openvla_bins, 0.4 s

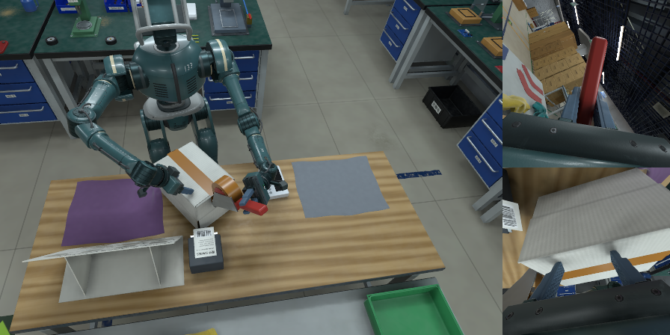R -249 59 1153, 37 20 91, -69 -59 41, 79. L -18 123 995, -38 51 -77, -37 -85 -38, 22. Base. Camera 1167, 5 -61 -79

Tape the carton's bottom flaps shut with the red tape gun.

128 128 128 128 128 128 185 128 137 138 130 127 129 0 128 128 128
